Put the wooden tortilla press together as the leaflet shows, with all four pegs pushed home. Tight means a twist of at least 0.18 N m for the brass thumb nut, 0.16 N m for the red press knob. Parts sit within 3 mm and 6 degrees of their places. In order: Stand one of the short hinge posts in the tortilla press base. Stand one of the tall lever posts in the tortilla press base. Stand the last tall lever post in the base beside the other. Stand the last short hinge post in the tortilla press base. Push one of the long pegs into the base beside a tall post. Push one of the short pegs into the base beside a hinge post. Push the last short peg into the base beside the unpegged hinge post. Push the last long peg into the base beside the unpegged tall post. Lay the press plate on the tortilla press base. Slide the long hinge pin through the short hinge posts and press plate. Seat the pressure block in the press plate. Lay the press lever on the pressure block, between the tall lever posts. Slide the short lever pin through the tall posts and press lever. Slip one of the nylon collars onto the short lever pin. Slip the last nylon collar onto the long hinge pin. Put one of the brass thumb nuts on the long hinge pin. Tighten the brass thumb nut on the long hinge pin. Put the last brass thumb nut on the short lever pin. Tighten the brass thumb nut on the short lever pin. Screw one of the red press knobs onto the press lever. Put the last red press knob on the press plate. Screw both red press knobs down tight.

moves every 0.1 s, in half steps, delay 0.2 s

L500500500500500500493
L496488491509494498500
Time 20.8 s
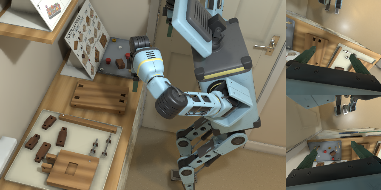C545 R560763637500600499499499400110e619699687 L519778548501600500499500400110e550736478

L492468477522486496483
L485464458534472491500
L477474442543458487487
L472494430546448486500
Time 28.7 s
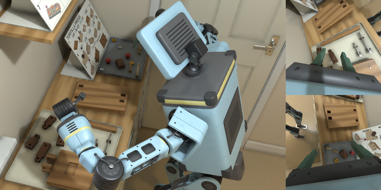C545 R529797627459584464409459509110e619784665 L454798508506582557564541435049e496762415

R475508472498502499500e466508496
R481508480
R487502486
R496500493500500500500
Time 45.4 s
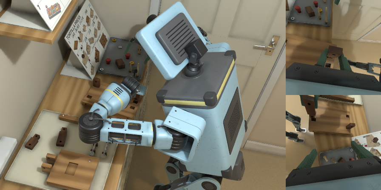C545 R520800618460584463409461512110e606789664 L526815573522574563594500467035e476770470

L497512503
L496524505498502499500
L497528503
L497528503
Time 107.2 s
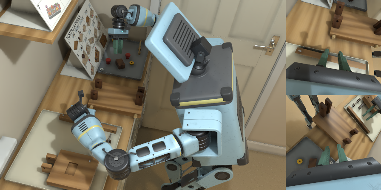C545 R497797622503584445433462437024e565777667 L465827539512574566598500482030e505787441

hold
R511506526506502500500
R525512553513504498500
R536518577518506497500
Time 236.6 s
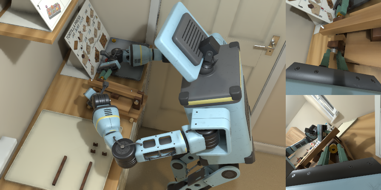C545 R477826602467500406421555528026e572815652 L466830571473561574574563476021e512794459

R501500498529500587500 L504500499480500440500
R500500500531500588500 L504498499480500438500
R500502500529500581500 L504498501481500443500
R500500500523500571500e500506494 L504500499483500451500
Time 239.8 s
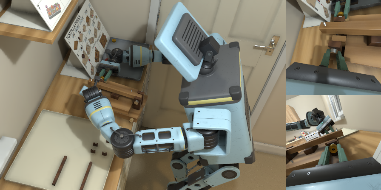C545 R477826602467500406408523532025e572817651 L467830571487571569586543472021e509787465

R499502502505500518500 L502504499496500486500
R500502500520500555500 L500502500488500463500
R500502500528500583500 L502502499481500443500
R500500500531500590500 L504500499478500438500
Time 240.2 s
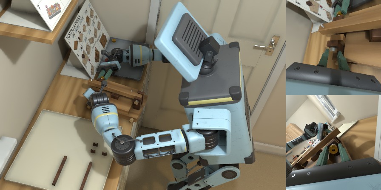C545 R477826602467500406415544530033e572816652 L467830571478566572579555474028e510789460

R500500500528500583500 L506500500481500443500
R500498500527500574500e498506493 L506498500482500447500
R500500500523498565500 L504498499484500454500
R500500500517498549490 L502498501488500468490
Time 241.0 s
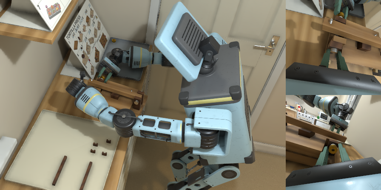C545 R477826602467500406420448529033e572821648 L468831571528578555594489468021e510783488

R500500500473500420500 L496502501519500557500
R499500502469500410500 L494502500519500564500
R499500502471502413500 L496500499519500559500
R499500502476502431500 L498500499516502546500
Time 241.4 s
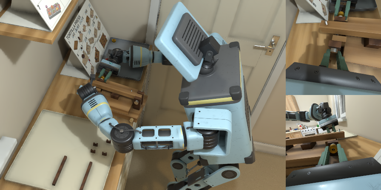C545 R478826601467500406406500533025e572818650 L467831571499576565591528470021e509786469

R499500502487500465508 L500502500509502526510
R498500501504500509500 L501504498497500495507
R500500500517500549500 L501504498487500465500
R500500500528500579500e504510495 L502500501482500445500
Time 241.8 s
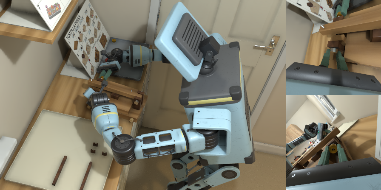C545 R477826602467500406418550529030e572816652 L467830571475563574576560475022e510788459

R500500500531500590500 L506502500480500438500
R500500500528500585500 L506500500480500440500
R500502500528500579500 L504498499482500445500
R500500500525500567500 L504498499484500454500
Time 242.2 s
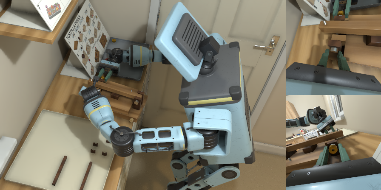C545 R477826602466500406406498534033e572818650 L467831571500576565592526470028e509785470

R501500498519498551490 L504498499488500463490
R500500500506498516500 L502500501496500491500
R500500500491500474500 L498502499505500518500
R501498498480502445500 L495504496512500539500
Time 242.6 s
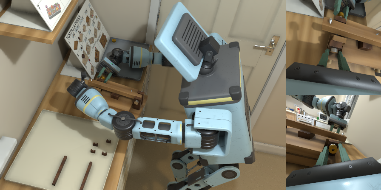C545 R477826602467500406420447528033e572821648 L468831571529578556594488468023e510783488

R500498500476502431500 L494504498515500550500
R499500502472500421500 L494504498518500555497e497502416
R499502502469500412500 L494504500520500562500
R499500502469502410500 L494502498520500562500
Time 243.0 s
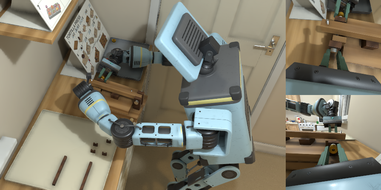C545 R478826601466500406408480533026e573819649 L468830571509578562594514469021e508784475

R499500502475502426500 L496502499517502551500
R499500502485500456508 L498502499508502529510
R499500502500500500500e499494504 L501504498498500499507
R499500502515500542500e501502498 L502504499489500472500
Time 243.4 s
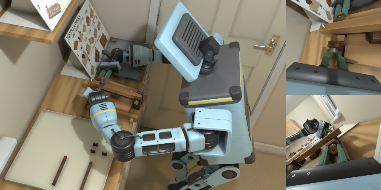C545 R477826601467500406416545530025e572817652 L467830571477565573578556474021e509785460

R500502500525500574500 L502502501483500449500
R501502498531500590500 L504502499480500438500
R498500499530500585500 L506498500480500440500
R500500500528500579500 L506498500482500445500
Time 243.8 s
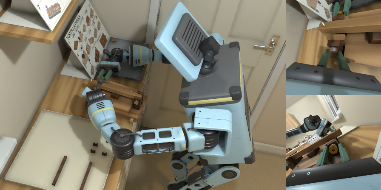C545 R477826602466500406408520533033e572817651 L467831571489572568587540471028e509783465

R500500500524500569500 L504498499485500452500
R500500500519498557490 L502500499486500461490
R500500500509498526500 L502500501494500484500
R500500500495500482500 L500502500502500513500
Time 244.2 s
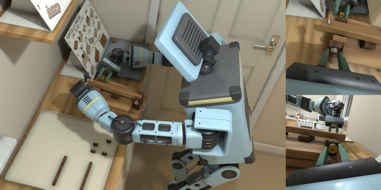C545 R477826602466500406413463532033e573821648 L468831571519579559595501468028e509782483

R499500498483502449500 L496504499509500534500
R499500498475502433500 L494504498516500546500
R500500500474500424496e499482516 L494504498518500553497
R500500500470500415500 L494504498519500559500
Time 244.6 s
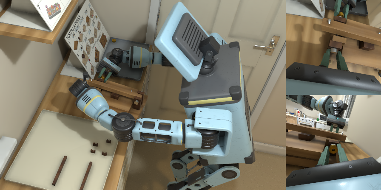C545 R477826602466500406412463531026e572820648 L468831571519579558595501468021e509782481

R500502500468500408500 L494502500519500564500
R500502500474500422500 L496502499518500555500
R499502502482500445500 L498502499514502539500e505502468
R499500502490502470500 L500502500507502521500
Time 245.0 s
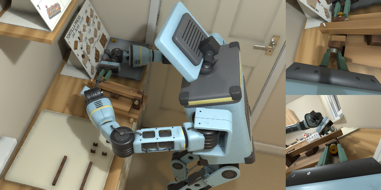C545 R477826601467500406410530532026e572817651 L467830571484570570584547472021e509783463

L500502500500500506497
L501504498498500499497
L501504498498500499497
hold
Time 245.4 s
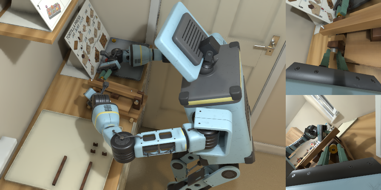C545 R477826601466500406421555528026e572815652 L467830571472561574574563476021e509783459

R499500502500500500500
hold
hold
R499500502509500521510 L501504498494500486507
R499500502516500546507 L501506498488500468500
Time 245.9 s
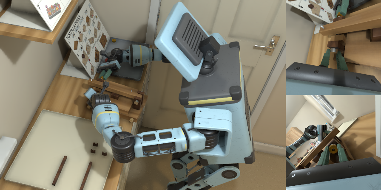C545 R477826601467500406421555528026e572815652 L467830571472561574574563476021e509783459

R500502500523500571500 L501504498483500451500
R499502498529500587500 L502500499480500438500
R501500498530500585500 L506498500480500438500
R500500500530500579500 L506500500481500443500
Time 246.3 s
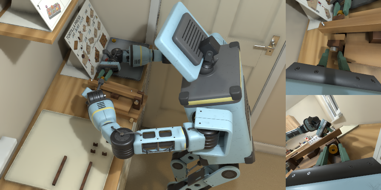C545 R477826602466500406408523533033e572817651 L467831571487572569586543472028e508782464

R499498502525500572500 L504498499483500451500
R500500500520498560500 L504498501487500459500
R501502498512498532490 L502500501492500477490
R500500500496500491500 L500500500502500507500
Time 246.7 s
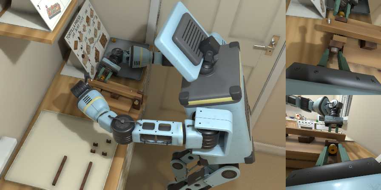C545 R477826602466500406412466532033e573820648 L468831571517579559595503468028e509781482

R500498500483500456500 L497502497510500532500
R501500498477500435500e499486516 L495502496514500546500
R500500500475502426496 L494502498516500552500
R499500502472502415500 L494502500519500559500
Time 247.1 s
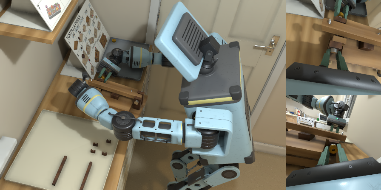C545 R477826601467500406413461531026e572821648 L468831571520579558595499468021e509781482

R499500502468500408500 L492502498521500564500e502492426
R500500500473500420500 L495500496519500557500
R499500502479500442510 L499500498515500542507
R499502502494500484507 L501502498504502514500
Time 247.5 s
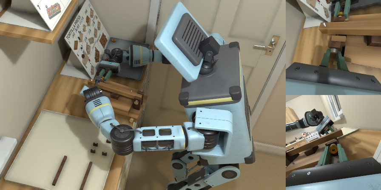C545 R477826601467500406409527532026e572817651 L467830571486571569585544472021e508780464

R500500500509500526500 L502502499493502481500
R500500500522500562500 L500502500485500456500
R500502500530500585500 L504502499480500440500
R500500500529500587500 L508502500480500438500
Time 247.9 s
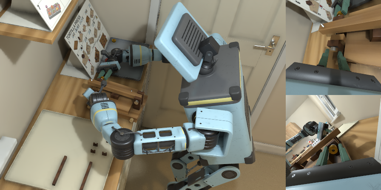C545 R477826601467500406414542530033e572816652 L467830571479566572580554473028e508779461

R500500500529500581500 L506498500483500443500
R500500500527500574500 L504500499483500449500
R500500500522498562500 L504500499485500458500
R500502500513498541490 L504500499489500472490
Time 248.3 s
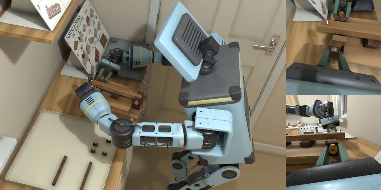C545 R477826602466500406409476533033e573820649 L467831571512578561594510468028e508780476

R500500500498500499500 L501500498500500500500
R501498498486502461500 L496502499509500527500
R501498498480500438500 L494502498513500543500
R501500498475500426500 L496502499515500550500
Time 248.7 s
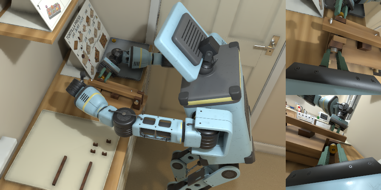C545 R477827602467500406419449529025e572821648 L468831571527578556594491468021e509780486

R500500500472502417500e500480515 L494502500519500557500e498488418
R500500500467502410500 L494502500521500564500
R499500502470500417500 L496500499519500559500
R499502502477500435508 L498500499515502544510
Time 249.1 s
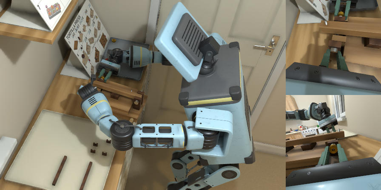C545 R477826601467500406406495533025e572818650 L467831571501577564592524469021e508779469

R498500501491502473500 L500502500505502518507
R499500502508500517500 L501504498495500488500
R500500500520500555500 L501502498486500461500
R500500500528500583500 L502502499479500442500
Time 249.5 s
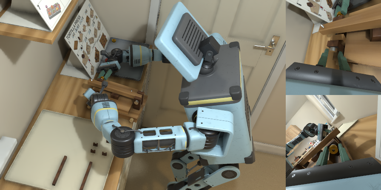C545 R477826601466500406418550529033e572816652 L467830571475563573576560475031e508777461

R500502500531500590500 L506500502478500438500
R500502500528500583500 L508498502481500441500
R500500500526500576500 L506500500484500446500
R501500498523498565500 L504500499486500454500
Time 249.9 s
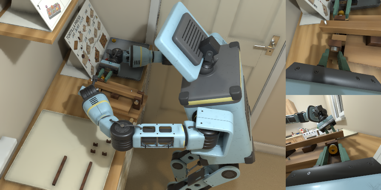C545 R477826601466500406406495534033e572819649 L467831571501577564592524469028e508777471

R500500500518498547490 L502500499488500468490
R499500502502500507500 L500500500497500497500
R500500500488502468500e501492511 L498502499506500524500
R499498498481500443500 L497502497513500541500
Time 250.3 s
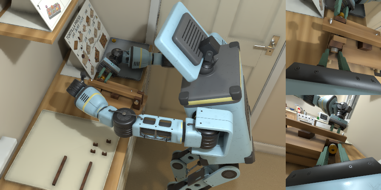C545 R477826601467500406419449529030e572821647 L468831571527578556594490468028e509779489

R499500498475500428500 L496502499517500549500
R500500500471502419500 L494502500517500557497e498484420
R500500500469502410500 L494502500519500564500
R500500500470500415500 L496502501520500560500
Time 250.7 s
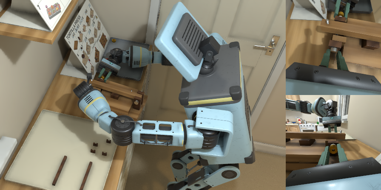C545 R477826601467500406407484533025e572819649 L467831571508578562594516469021e508778474

R500500500476500431500 L496500499515502548500
R499500502488502463508 L501502498507502525510e499482487
R499500502504502509500 L502504499496500493507
R500500500517500551500 L502500501486500467500
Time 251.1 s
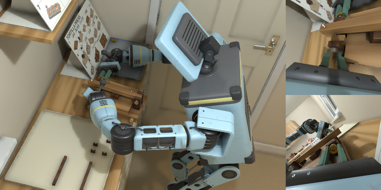C545 R477826601467500406417547529025e572816652 L466830571476564573578558475021e508774462

R500500500528498579500 L502502501482500447500
R500502500531500588500 L505504497481500436500
R500502500528500585500 L508500500482502439500
R500500500528498579500e498506491 L508498500482502445500
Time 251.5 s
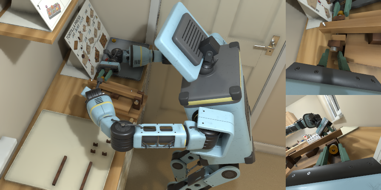C545 R477826601466500406407516533033e572818651 L467831571490573567588538471028e507774467

R500500500525500567500 L506498500484500454500
R500500500518500553488 L502498499488500463481
R501502498506500516500 L500502500495500488500
R498498499491500474500 L498502499505498518500
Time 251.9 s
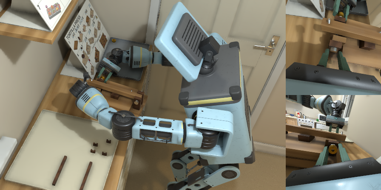C545 R477826601466500406414460531033e573820648 L468831571521579558595499468028e508777484

R499498498480500445500 L496504499511498541500
R501498498476500431500 L494504498515500550500
R500500500472500421500 L494504500518500555500e494482426
R499502502469502412500 L492504500518500561500
